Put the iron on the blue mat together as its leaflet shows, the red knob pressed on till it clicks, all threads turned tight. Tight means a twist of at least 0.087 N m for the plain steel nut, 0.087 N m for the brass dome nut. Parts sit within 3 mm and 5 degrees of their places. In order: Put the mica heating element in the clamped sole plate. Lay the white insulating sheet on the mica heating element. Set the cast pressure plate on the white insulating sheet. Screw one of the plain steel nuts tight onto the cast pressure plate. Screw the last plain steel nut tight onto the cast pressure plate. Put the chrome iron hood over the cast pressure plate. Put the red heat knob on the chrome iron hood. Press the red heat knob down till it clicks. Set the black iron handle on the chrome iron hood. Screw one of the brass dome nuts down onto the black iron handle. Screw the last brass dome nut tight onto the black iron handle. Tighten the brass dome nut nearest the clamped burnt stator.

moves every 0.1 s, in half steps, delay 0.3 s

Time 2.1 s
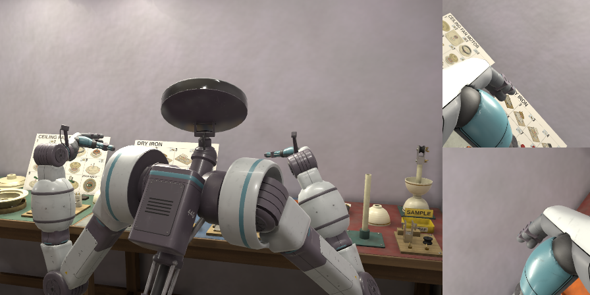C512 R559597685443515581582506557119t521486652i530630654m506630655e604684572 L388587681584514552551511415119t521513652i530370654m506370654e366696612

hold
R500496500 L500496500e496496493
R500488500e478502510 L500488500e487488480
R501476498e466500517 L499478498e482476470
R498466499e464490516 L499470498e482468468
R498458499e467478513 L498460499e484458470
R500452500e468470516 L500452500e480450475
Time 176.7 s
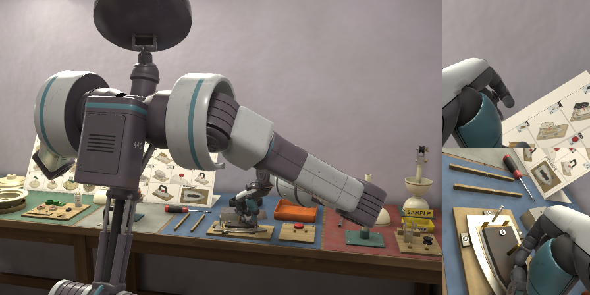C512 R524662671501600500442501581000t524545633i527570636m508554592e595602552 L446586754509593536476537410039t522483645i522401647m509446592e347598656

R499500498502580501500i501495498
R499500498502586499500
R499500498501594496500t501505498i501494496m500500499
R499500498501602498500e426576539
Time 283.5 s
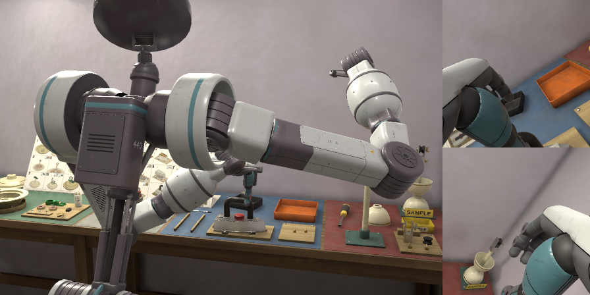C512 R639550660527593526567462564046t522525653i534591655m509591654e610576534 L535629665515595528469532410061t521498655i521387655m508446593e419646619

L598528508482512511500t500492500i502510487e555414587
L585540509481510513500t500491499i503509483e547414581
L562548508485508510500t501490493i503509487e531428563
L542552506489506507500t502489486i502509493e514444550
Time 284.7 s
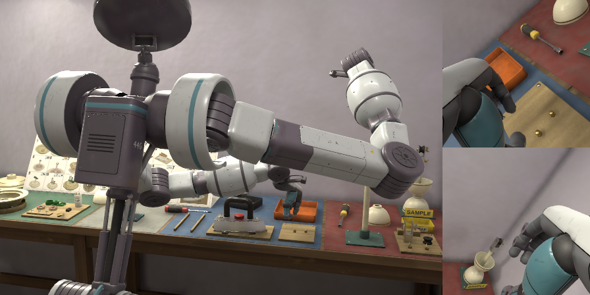C512 R639550660527593526567462564046t522525653i534591655m509591654e610576534 L568658666500600501453501412015t524468634i526421635m508446593e439620642

Lt501498500
Lt500496500
L501502498500504500500t500497498i500505498m500500499
L504508493500516500500t500498500i499500500m501500500
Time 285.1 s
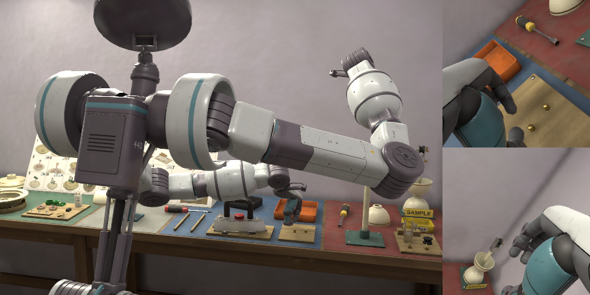C512 R639550660527593526567462564046t522525653i534591655m509591654e610576534 L568661666500600500452500412011t524465634i526422636m508446593e439620643

L510516488500526500500t500497498i500504498m500500499
L510522488500528500500t500500501i500498501m500500501
L509526490500526500500
L504530493498516499500t500501501
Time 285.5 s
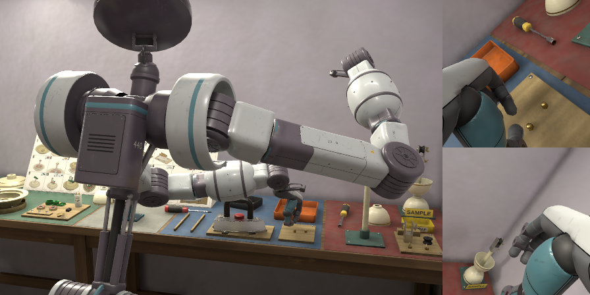C512 R639550660527593526567462564046t522525653i534591655m509591654e610576534 L569663665500600500443500418007t524462633i526423635m509446592e437620644

L501526496
L500516500
hold
hold
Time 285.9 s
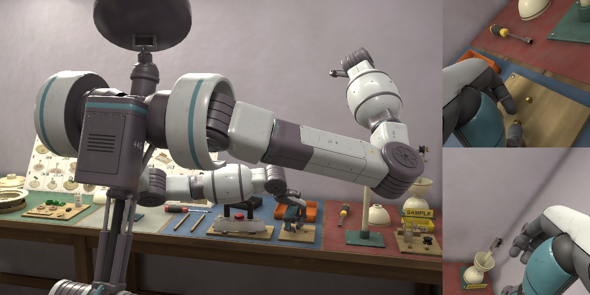C512 R639550660527593526567462564046t522525653i534591655m509591654e610576534 L570669663500600500434500425007t524462634i527423635m509446593e436621643

Li499498501
hold
hold
L500502500
Li499497502
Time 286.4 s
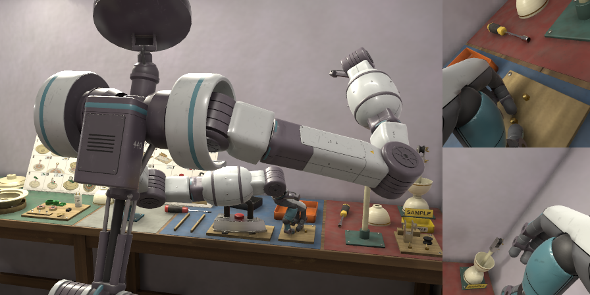C512 R639550660527593526567462564046t522525653i534591655m509591654e610576534 L570669663500600500434500425007t524462633i526422635m509446593e436621643

L502504501
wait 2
Lt500499500
Lt500496500i500502501
L500502500t500495500i500504501
hold
Lt500497500i501505501
L500502500t500497500i501505501
Lt500497500
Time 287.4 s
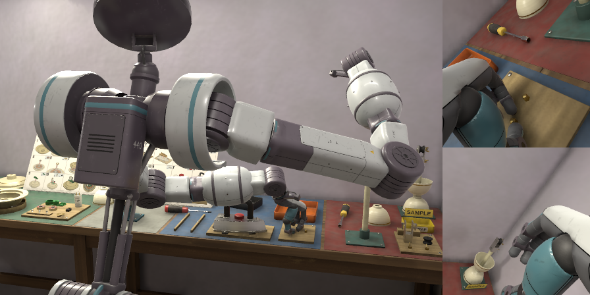C512 R639550660527593526567462564046t522525653i534591655m509591654e610576534 L570669663500600500434500425002t524458633i527425635m509446593e436621643

Lt500496500i500505500
L500502500t500501499i500501499
Lt500499499i500502499m500500497
Lm500501496
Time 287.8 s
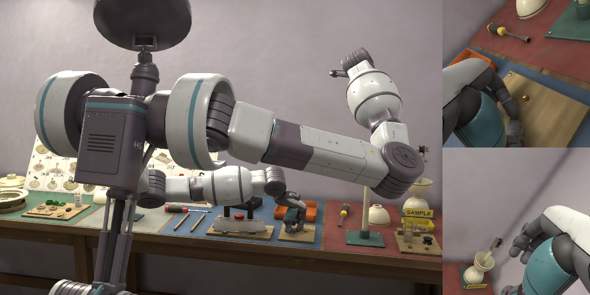C512 R639550660527593526567462564046t522525653i534591655m509591654e610576534 L570668663500600500434500425000t524455634i527430636m509446593e436621643

L500500500t500497499i500502499
Lm500500496
hold
Lm500499497
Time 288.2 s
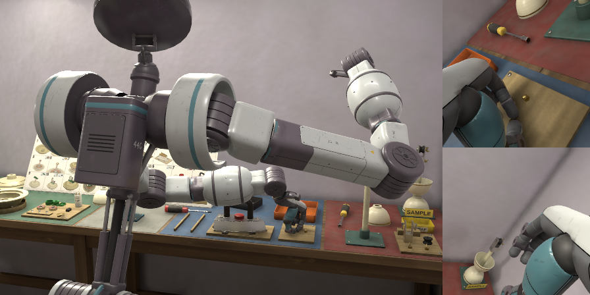C512 R639550660527593526567462564046t522525653i534591655m509591654e610576534 L570669663500600500434500425000t524456633i527430635m509446590e436621643

hold
L500494500
L500486500
L500476500
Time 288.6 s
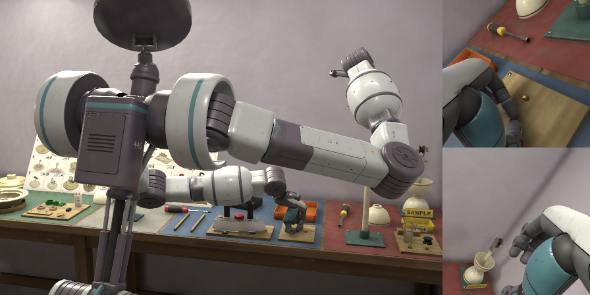C512 R639550660527593526567462564046t522525653i534591655m509591654e610576534 L570669663500600500434500425000t524455633i527430635m509445586e436621643

L500468500502500499500
L500450500
L500430500501498496500e499480518
L500412500502498494500e498476522
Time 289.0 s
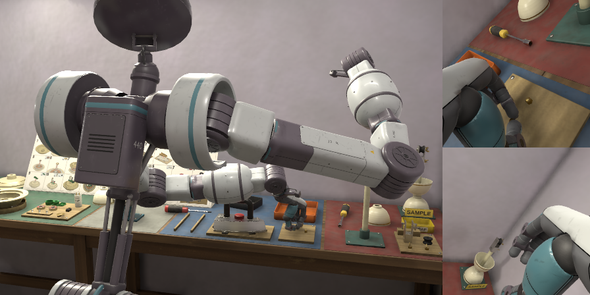C512 R639550660527593526567462564046t522525653i534591655m509591654e610576534 L570664663501600501434501425000t524455633i527430635m509445586e436620644

L498404499504498493500e499474523
L485402500507494492500e489478522
L465406504507492490500
L441422508508490488500
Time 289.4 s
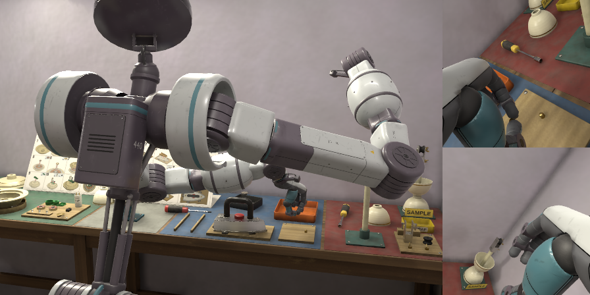C512 R639550660527593526567462564046t522525653i534591655m509591654e610576534 L570646663505600503435505424000t524455633i527430635m509445586e436615648

L420444510510486486500
L406466514511484484500e411522511
L400484514508482486500e403524505
L395494515505482489500e402524498
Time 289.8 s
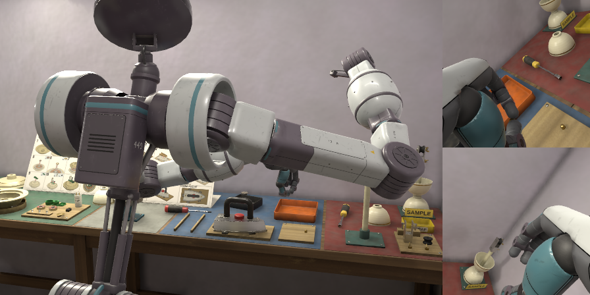C512 R639550660527593526567462564046t522525653i534591655m509591654e610576534 L556627665516598512444519420000t524455633i527430635m509445586e425615652

L397498515502482492500e407520496
L397502515499482498500e416516496
L399506518495482503500e424508496
L399510518489482509500e434502499
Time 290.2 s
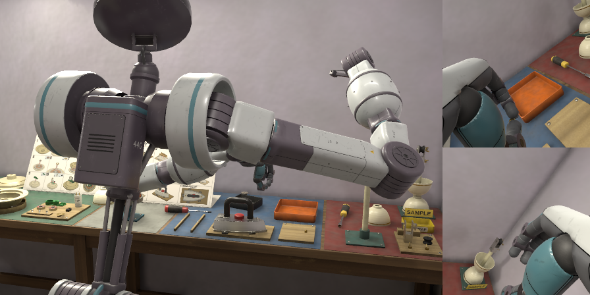C512 R639550660527593526567462564046t522525653i534591655m509591654e610576534 L534625669522596517456526414000t524455633i527430635m509445586e404620653

L401512519486482512500e442498499
L408520516485484516500e451498498
L418528517487484517500e457498496
L436538512487488515500e466502494
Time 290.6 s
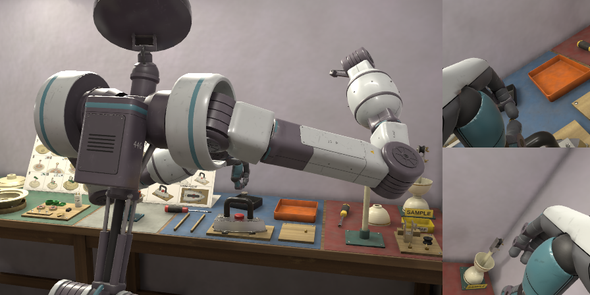C512 R639550660527593526567462564046t522525653i534591655m509591654e610576534 L515627672517598513466518408000t524455633i527430635m509445586e389621652

L458546508490490512500e478506491
L475548505493494510500
L486548504494496507500
L491552502494496505500
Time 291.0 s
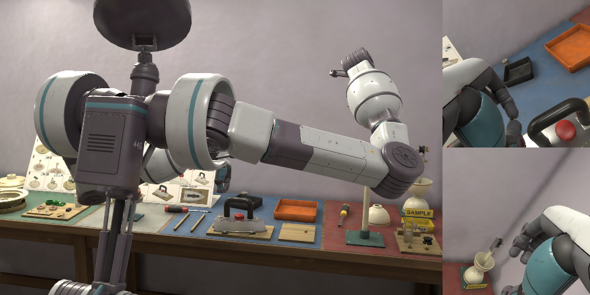C512 R639550660527593526567462564046t522525653i534591655m509591654e610576534 L500636675505600505474506404000t524455633i527430635m509445586e381622651

L496552501496496505500
L498548501496498505500
L499544502497498503500e498508493
L500530500
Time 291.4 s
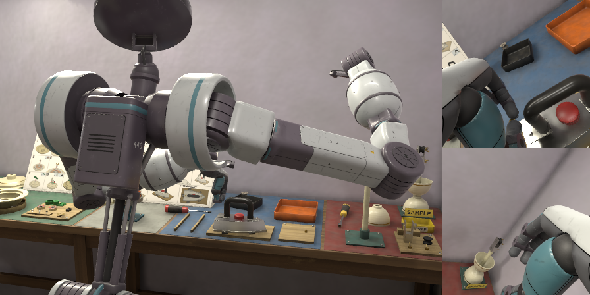C512 R639550660527593526567462564046t522525653i534591655m509591654e610576534 L498645675502600502476502403000t524455633i527430635m509445586e380625648

L500514500
hold
hold
hold
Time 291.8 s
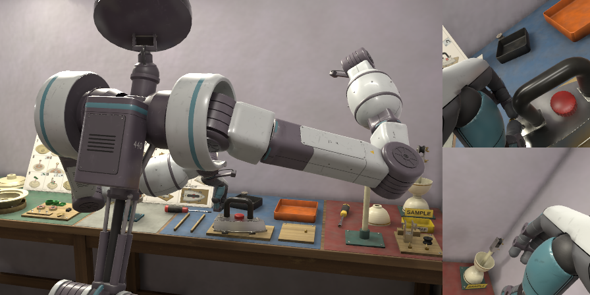C512 R639550660527593526567462564046t522525653i534591655m509591654e610576534 L498652675500600500477501403000t524455633i527430635m509445586e379626646

L502502501
L502506499
L503508497
L505510497
L504508499
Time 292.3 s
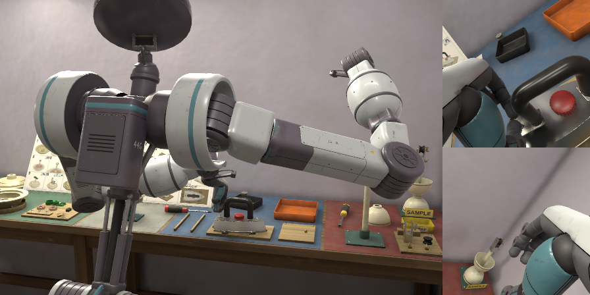C512 R639550660527593526567462564046t522525653i534591655m509591654e610576534 L498652675500600500477501403000t524455633i527430635m509445586e379627646

L502506499
L500504500
L500504500
L500504500
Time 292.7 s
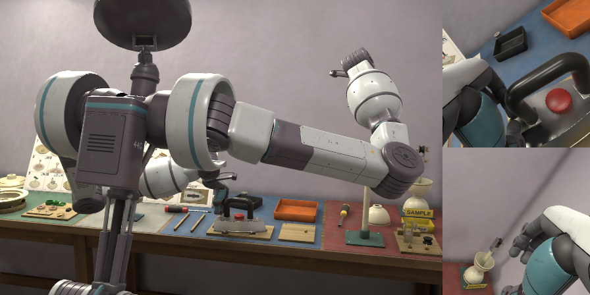C512 R639550660527593526567462564046t522525653i534591655m509591654e610576534 L499654675500600500477501403000t524455633i527430635m509445586e380627645

L500504500
L500504500
L500504500
L500504500m500500499
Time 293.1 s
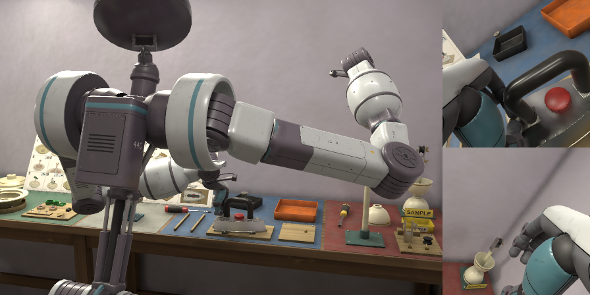C512 R639550660527593526567462564046t522525653i534591655m509591654e610576534 L499655675500600501477501403000t524455633i527430635m509445586e380628645

L500504500
L500506500498500501500
L500500500500500500500
hold
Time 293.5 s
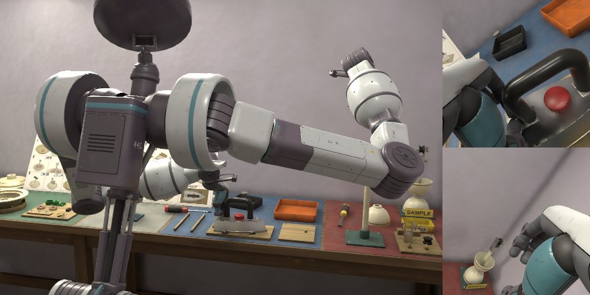C512 R639550660527593526567462564046t522525653i534591655m509591654e610576534 L499655675500600501477501403000t524455633i527430635m509445585e379628645

L500500500500500500500
hold
hold
hold
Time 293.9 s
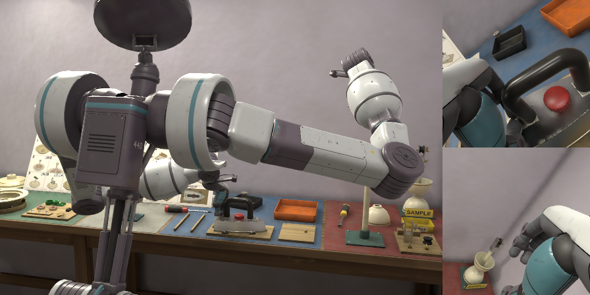C512 R639550660527593526567462564046t522525653i534591655m509591654e610576534 L499656675500600500477500403000t524455633i527430635m509445585e380628645

L496500501t500498499
L491500502500496500500t500499500i500501500
Lt500501500i500499500
L496502499499490502500
L496502499499464502500t500501500
L499500498500442500500t500501500i500499500
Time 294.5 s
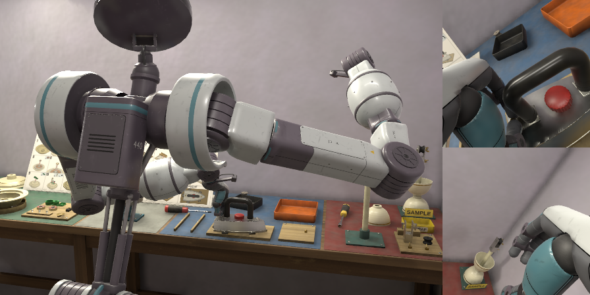C512 R639550660527593526567462564046t522525653i534591655m509591654e610576534 L498655675500600500478500402000t524455633i527430635m509445585e379628645

L501500496500452500500t500502500i500498500e557522484
L503500497502472501500t500504500i500497500
L500500500501484502500t500502500
L500500500501488502500i499498500m500500503
